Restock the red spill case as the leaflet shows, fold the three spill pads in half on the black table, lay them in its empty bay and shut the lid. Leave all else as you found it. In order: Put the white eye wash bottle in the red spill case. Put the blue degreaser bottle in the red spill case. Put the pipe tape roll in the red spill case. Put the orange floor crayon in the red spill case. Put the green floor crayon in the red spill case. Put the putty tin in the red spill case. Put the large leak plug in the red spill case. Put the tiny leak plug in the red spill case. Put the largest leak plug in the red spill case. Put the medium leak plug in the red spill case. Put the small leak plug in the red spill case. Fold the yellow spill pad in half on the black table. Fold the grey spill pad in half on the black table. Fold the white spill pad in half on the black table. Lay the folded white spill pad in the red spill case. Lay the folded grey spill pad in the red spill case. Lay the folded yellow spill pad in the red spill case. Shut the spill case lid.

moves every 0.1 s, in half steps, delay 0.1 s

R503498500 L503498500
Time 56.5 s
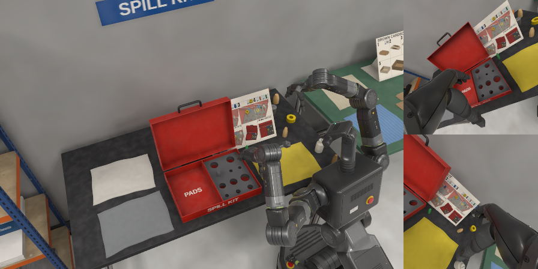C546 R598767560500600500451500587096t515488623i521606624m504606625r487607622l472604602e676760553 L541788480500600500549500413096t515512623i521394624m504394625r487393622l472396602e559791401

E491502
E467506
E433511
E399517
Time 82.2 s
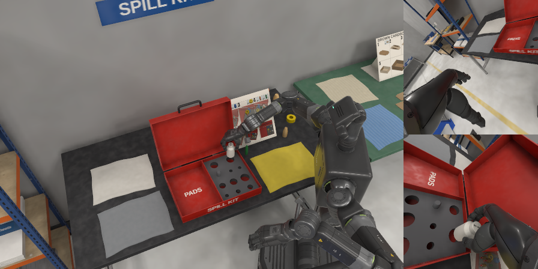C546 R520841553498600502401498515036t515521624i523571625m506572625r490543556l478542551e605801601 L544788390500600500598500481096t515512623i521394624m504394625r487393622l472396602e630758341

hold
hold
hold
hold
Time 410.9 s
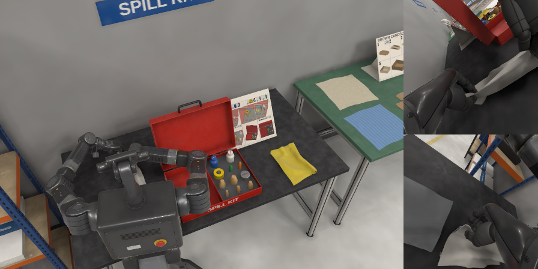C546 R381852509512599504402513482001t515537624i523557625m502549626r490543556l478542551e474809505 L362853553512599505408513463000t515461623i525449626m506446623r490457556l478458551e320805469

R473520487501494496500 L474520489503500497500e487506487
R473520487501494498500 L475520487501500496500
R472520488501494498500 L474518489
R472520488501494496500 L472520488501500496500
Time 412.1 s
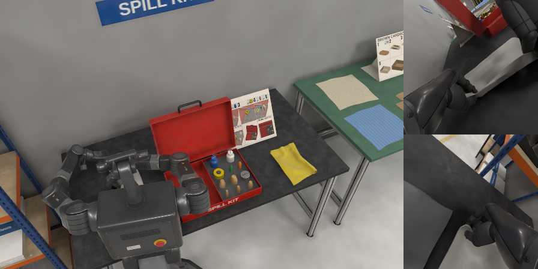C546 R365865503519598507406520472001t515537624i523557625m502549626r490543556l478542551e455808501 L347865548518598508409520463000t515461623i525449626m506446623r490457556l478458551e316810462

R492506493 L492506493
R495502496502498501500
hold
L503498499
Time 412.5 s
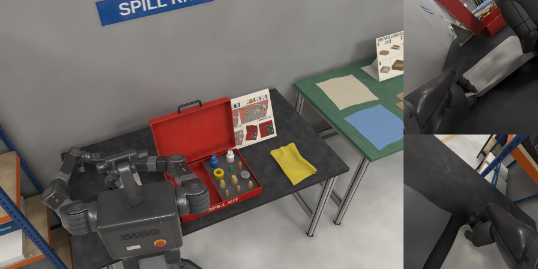C546 R363866503519598508407521470001t515537624i523557625m502549626r490543556l478542551e453809500 L346866547519598508409521463000t515461623i525449626m506446623r490457556l478458551e316811462

R503498499
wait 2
Lt502485495i496512496
Rt501508497i500500499m504498497r500499502l500499501 Lt501493497i498504498m500498499r500501502l500501501
Rt500494500i500509501m504511500r500499503l501499503 Lt500507500i500490500m500488501r500501504l501502506
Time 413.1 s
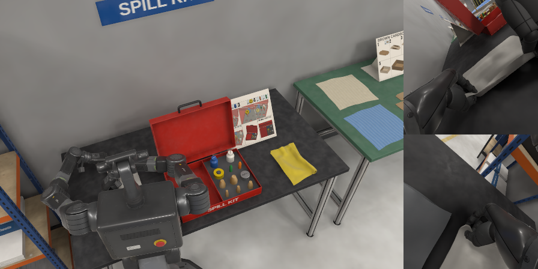C546 R363866503519598508407521470002t516537624i523558625m504551626r490543557l478541551e453809500 L346866547519598508409521463001t515462624i524449626m506445623r490458557l478459551e316811462

Rt499484501i501515501m503522500r500498508l501498507 Lt500517501i500481501m500482502r500502509l501502505
Rt499482501i500515500m502523499r500499505l501499505 Lt500518501i501479500m500484502l500501504
Ri500509500 Lt500514501i500483499
Rt500495500m501506500r500500502l500500502 Lt500505500i500493498r500500502l500500502
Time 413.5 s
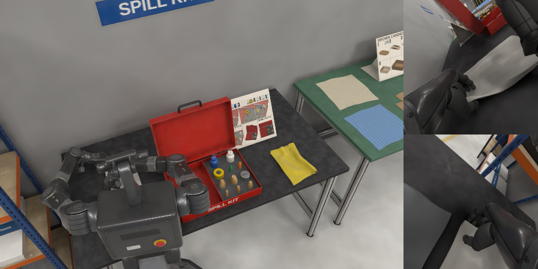C546 R363866503519598508407521470037t515521624i524573625m506573625r490541562l479540557e453809500 L346866547519598508409521463035t515479624i524429626m507428625r490459565l478460556e316811462

Li499498499
Rr500500502
Rr500500502l500500502 Ll500500502
hold
Rr500499501
Rr500499501 Ll501500501
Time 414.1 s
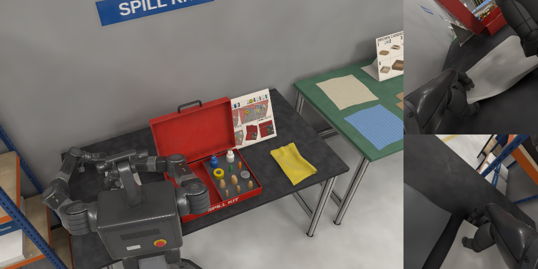C546 R363866503519598508407521470039t515520624i523573625m507574626r490540566l478539560e453809500 L346866547519598508409521463038t515480624i523427625m507427625r490459566l479461560e316811462

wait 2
R499496497 L499496497
R495496496 L495496496
R490496492 L489494494
R486496491 L486494491
R482494490 L480494489
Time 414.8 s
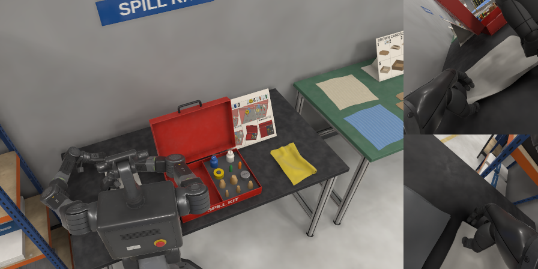C546 R361866502519598508407521470039t515520624i523573625m507574626r490540566l478539560e451808500 L343866546519598508409521463038t515480624i523427625m507427625r490459566l479461560e315811461

R479494489 L479494489
R477492488 L475494487
R477492488 L477492486
R479490489 L479490489
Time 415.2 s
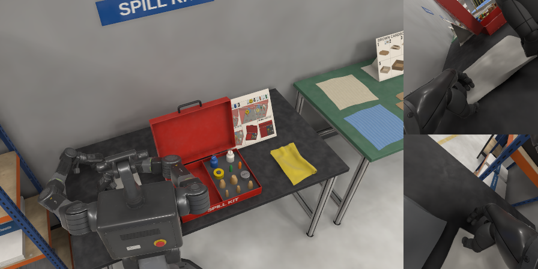C546 R357865500519598508407521470039t515520624i523573625m507574626r490540566l478539560e446808498 L339865544519598508409521463038t515480624i523427625m507427625r490459566l479461560e313810459

R482490490499500502500 L482488490
R489484494498500506500e491488501 L488484492498500506500
R495480496497500508500e504486508 L496480494497500509500
R501476498497498509500e513484513 L501474498496502511500
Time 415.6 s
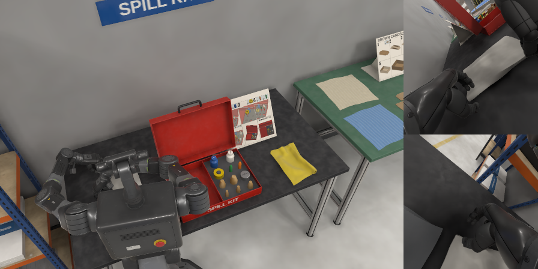C546 R354863499517598507406518470039t515520624i523573625m507574626r490540566l478539560e445806498 L336863543517598507409518463038t515480624i523427625m507427625r490459566l479461560e311809458

R503474497496498511500e517488512 L503474499494500511500
R504472499496498511500 L504472499494500511500
R504474499494500511500 L504472499496500511500
R504476499495500509500 L504474499497500509500
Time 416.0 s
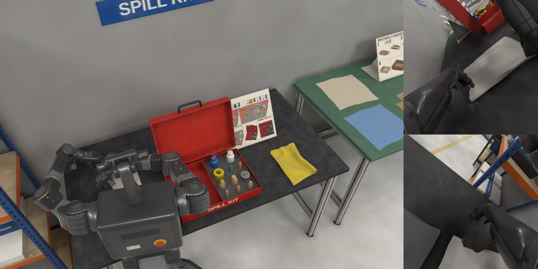C546 R354858498510599504406511468039t515520624i523573625m507574626r490540566l478539560e448804500 L336858543510599504408510463038t515480624i523427625m507427625r490459566l479461560e310805459

R504480499497500509500e511490510 L503478499497500508500
R503484499498498506500e509484510 L503484499498500506500
R503488499499498504500e503482510 L503488499498502506500
Re499490504 L503492497
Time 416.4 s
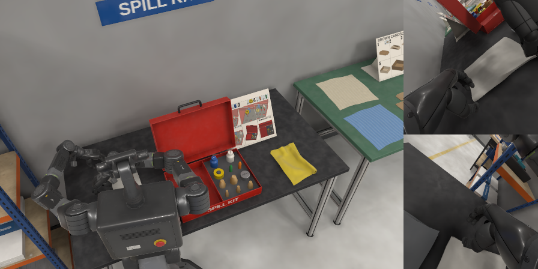C546 R354855498505600502406506467039t515520624i523573625m507574626r490540566l478539560e450802502 L336856543505600502407505463038t515480624i523427625m507427625r490459566l479461560e309804460

R503496499499500502500
hold
hold
L503498499
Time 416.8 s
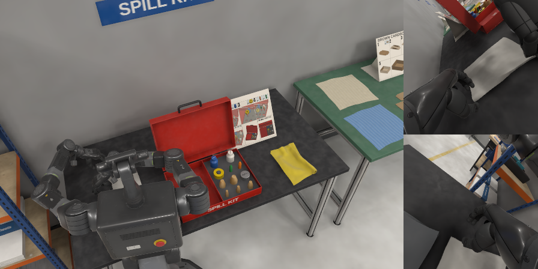C546 R354855498505600502406505468039t515520624i523573625m507574626r490540566l478539560e451802502 L336855543505600502407505463038t515480624i523427625m507427625r490459566l479461560e309803460

hold
hold
R505498497
hold
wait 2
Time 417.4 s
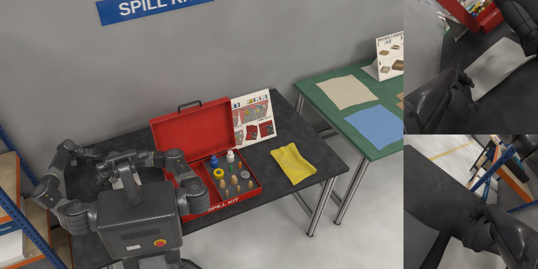C546 R354855498505600502406505468039t515520624i523573625m507574626r490540566l478539560e451802503 L336855543505600502407505463038t515480624i523427625m507427625r490459566l479461560e310803460

R504500501t500497500i500503500m500502500 L504500499500498500500t500503500i500497500m500497500
R508502503t500495500i500505500m500505500 L508502501t500505500i500495500m500495500
R513506506500498500500 L512506502501496498500
R518508508500496500500 L516510503
R524512510501496498500 L518514504501496498500
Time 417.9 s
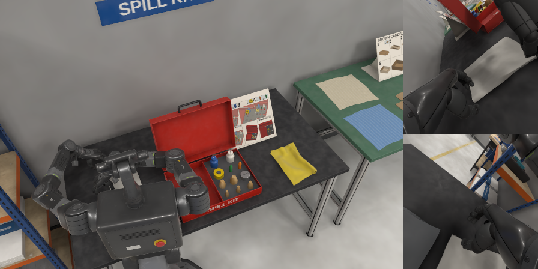C546 R356857500505600502406505466048t515516624i523578625m507579626r490540566l478539560e453803503 L338857544506600502408506461047t515484624i523422625m507422625r490459566l479461560e310804460

R526514511501496498500 L521516505501494498500
R527516513501496498500 L520518505
R525518513501496498500 L520518505501494498500
R522520510501496498500 L516520503
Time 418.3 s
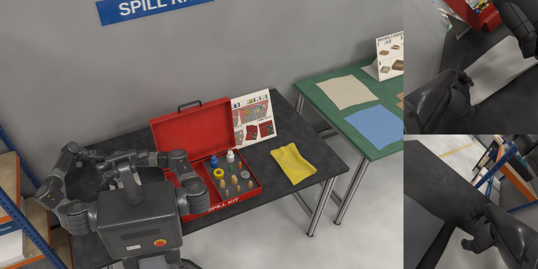C546 R361861503506600502407507464048t515515624i523578625m507579626r490540566l478539560e456804503 L341861545507600502410507458047t515484624i523422625m507422625r490459566l479461560e312806460

R517524506 L512522502e507506504
R513524504 L508522501
R510522501 L506520500
R506516500 L504514499
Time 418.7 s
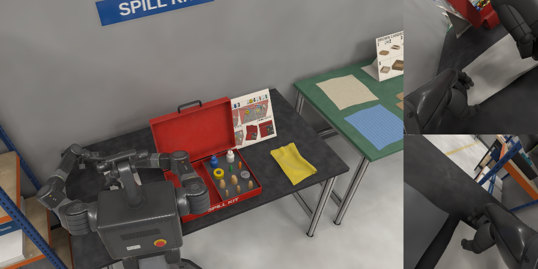C546 R363865504507600502407507463048t515515624i523578625m507579626r490540566l478539560e457807503 L343866545507600502410507458047t515484624i523422625m507422625r490459566l479461560e313808461

R504512499 L504510499
hold
hold
hold
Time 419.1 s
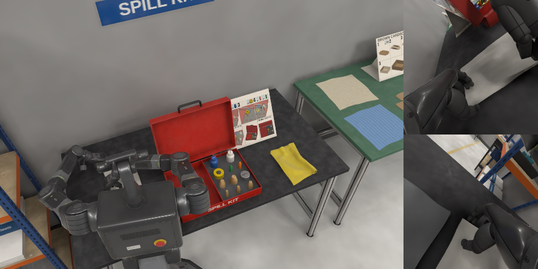C546 R363867504507600503407507463048t515515624i523578625m507579626r490540566l478539560e457808502 L343867546507600502410507458047t515484624i523422625m507422625r490459566l479461560e314809461

hold
R501500498 L503500497
R503502499 L503502499
R503506499 L503504499
R503506499 L503502499
R503506499 L503502497
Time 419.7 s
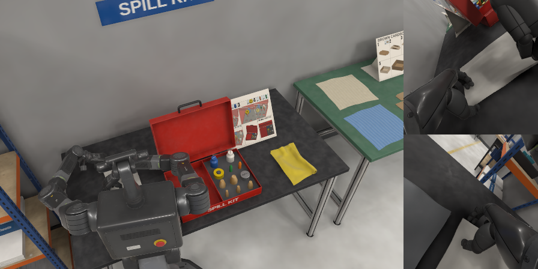C546 R363868504507600503407507463048t515515624i523578625m507578625r490540566l478539560e457808502 L343868546507600502410507458047t515484624i523422625m507422625r490459566l479461560e314809462

R503504497 L503504499
R503506497 L503504499
L503504499
hold
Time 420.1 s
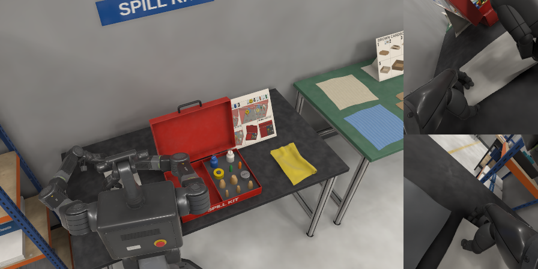C546 R363868504506600503407507463048t515515624i523578625m506578625r490540566l478539560e457809502 L343868546507600503410507458048t515485624i523422625m507422625r490459566l479461560e314809462

Rm500501500 L501506498
Ri501501500
Rt500501500 Lm499499500
hold
R504504499500498500500t500506500i500496500m500496500 L501504498499500502500t500494500i500505500m500504500
R504504499499498502500 L503504499t500495500
R506504500499498504500m500495500 L504504499499500502500
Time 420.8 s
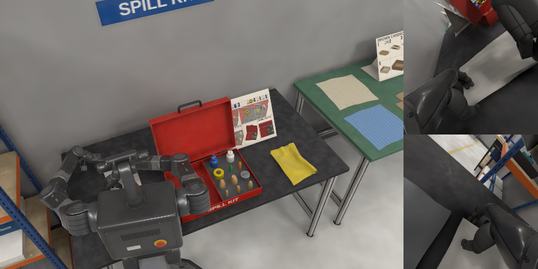C546 R363868504505600502407506462044t515517625i524577625m506575625r490540566l478539560e457809502 L343868546506600502410506458044t516484624i523426625m506424625r490459566l479461560e314809462

R509504499499500504500t500505500i500495500m500495500 L505502497499500502500t499495500i500505500m500505500
Ri500495500m500495500 L505502497i500505500
R506504500499500502500t500505500i500496500m500495500 L505504497499500502500t500495500m500504500
Ri500496500m500495500 Lt500496500i500505500m500504500
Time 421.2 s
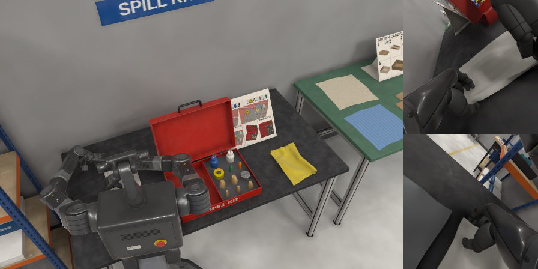C546 R364868504504600502407504462036t514519625i524572625m506570625r490540566l478539560e459809502 L344868546505600502410506458035t515479624i523430625m506428625r490459566l479461560e315809462

R504504499t501505500i500496500m500496500 Lt500496500i500505500m500504500
R504504499t500505500i500496500m500495500 L501504498t500496500i500505500m500504500
Rt500506500i500496500m500495500 L503504499t500495500i500506500m500504500
R504504499t500507500i500496500m500495500 Lt500495500i500506500m500504501
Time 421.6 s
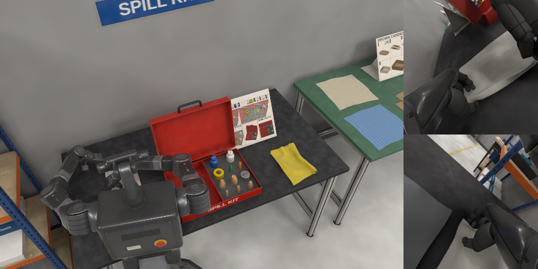C546 R364868504504600502407504462030t515521625i524567625m506564625r490540566l478539560e459809502 L344868546505600502410506458028t515475624i524434626m506431625r490459566l479461560e315809463

R504504499t500502499i500495500m500495500 Lt500495500i500506500m500504501
R506504500i500495500m500495500 L501506498t500495500i500507499m500505500
Ri500495500m500495500 Lt500495500i500507499m500506500
R504502499i500494500m500495500 Lt500496500i500507500m500506500
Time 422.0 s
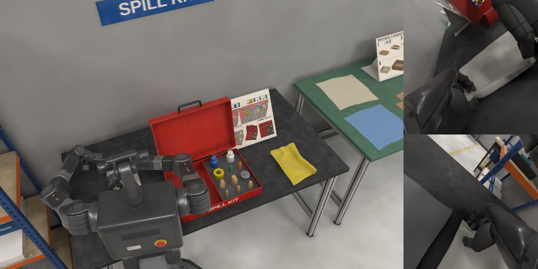C546 R364868504504600502407504462024t514522624i524563626m506559626r490540566l478539560e459810502 L345868547505600502410506458017t515469625i524440626m507435625r490459566l479461560e315809463

Ri500494500m500494500 L497504495t500495500i500506500m500505500
R504504499t501500501i500494500m500494500 Lt500495500i500507500m499500500
Ri500493499m500494499 L497506495t500495500
Ri500493499m500493499 Lt500495500i499504499
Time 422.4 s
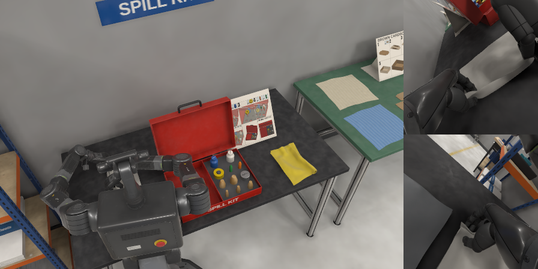C546 R364868504504600502407504462017t515522624i524555626m507552626r490540566l478539560e460810502 L345868547505600502410506458009t516465625i525444627m506437625r490459566l479461560e315809463

Ri500493499m500494499 Lt499494500i499503498
Rm500495500 Lt499494499
Ri499495500 Lt500492500
Ri499495499 Lt500491499
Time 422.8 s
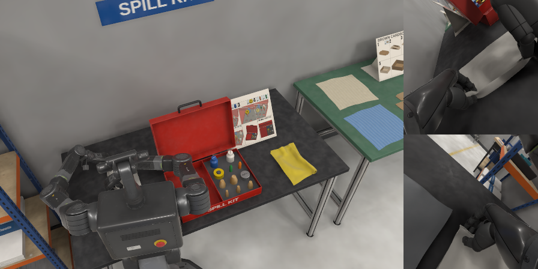C546 R364868504504600502407504462013t515522625i524551625m507548626r490540566l478539560e460810502 L345868546505600502410506458007t515462625i525443626m506436626r490459566l479461560e315809463

Rt501511498i499497499m499496498r500500499l501500499 Lt500494499m500501500
Rt501518497i498494498m499493496r500500497l501500497 Lt500489496i498508498m500505499r500500499l500500499
Rt502524495i497492497m498491495 Lt501481493i497513496m500510497r500500497l500500497
R503504499t502522495r500500497 Lt502478492i497514496m500512496
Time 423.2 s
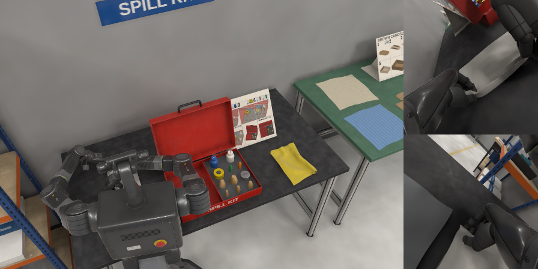C546 R365868505504600502407504462007t515525625i524549625m506546625r490540564l479539557e460810502 L345868546505600502410506458003t515459625i524444626m506438625r490459565l479461559e315809463

Rt502522494i497491496r500500497l501500498 Lr500500497
Rl501500498 Lr500500497l501499498
Ri498492497r500500497l500500498 Li497513495l501499498
Rr500500497l500500498 Lr500500497l501499498
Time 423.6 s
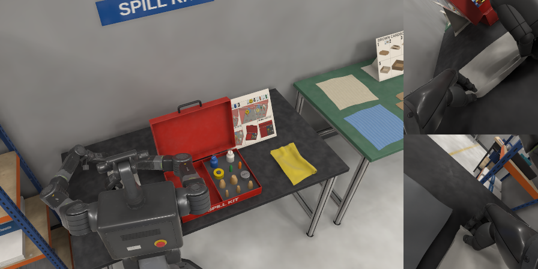C546 R365868505504600502407504462006t514526625i523548625m503545625r490540560l479540555e460810502 L345868546505600502410506458001t515458626i525445627m506440625r490459561l479460555e315809463

Rl500500498 Lm499507497r500500497l500500498
Rr500501497l500501498 Ll500500498
Rl500501498 Lr500499497l500500498
Ll500500498
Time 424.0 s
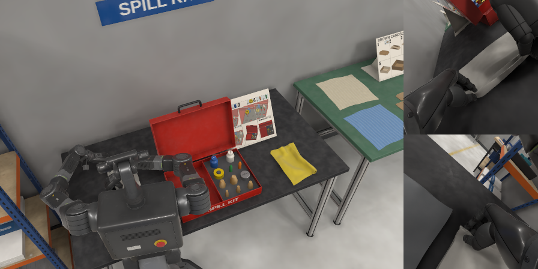C546 R365868505504600502407504462005t514526625i523548625m503545625r490541557l478541552e460810502 L345868546505600502410506458001t515458625i525445626m506440625r491459557l479460552e315809463

Rr500501499l500501499 Ll500499498
Rl500501499 Lr499499499
Rr500501499 Ll500499499
R503500499r499501499 L501502498r499499499
R504494499 L501496498r500499499
R506486500r499502499 L504486499
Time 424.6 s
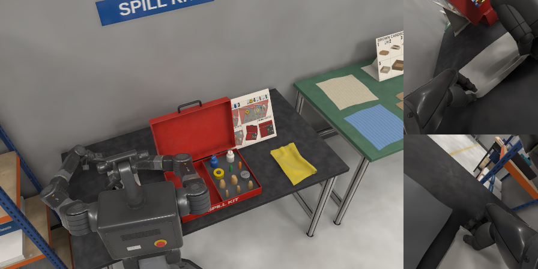C546 R365867505504600502407504462005t514526625i523548625m503545625r490542556l478542551e460809502 L345868546505600502410505458000t515458625i525446626m506440625r490458556l478458551e315809463

R508478501 L506478500
R511468499 L510466501t502480492
R513462500 L512460502
R513460500 L516458503
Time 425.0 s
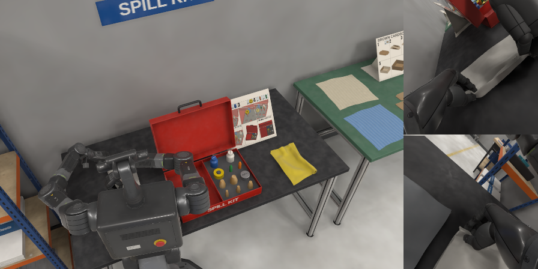C546 R366862505504600502407504462004t514527625i523547625m503545625r489543556l478542551e462807504 L346862547505600502410505458000t514457625i526446626m506441624r490457556l478458551e314807463

R514460503 L518458504
R516460501 L520460505499502502500
R518462502499502502500 L520460503499504502500
R519462500 L522460503499504502500
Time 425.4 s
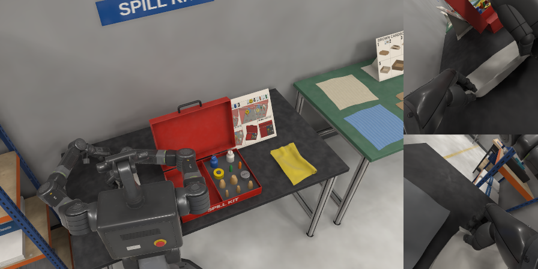C546 R369855506503600502407504462004t514527625i523547625m503545625r489543556l478542551e465804506 L349856548504600501409504459000t514457625i526446626m506441624r490457556l478458551e314804464

R518462502499502502500 L522462503499504502500
R519462500499502502500 L524462504
R519462500e520480509 L523462501499504502500
R521462501499502502500e520478509 L523462501499504502500
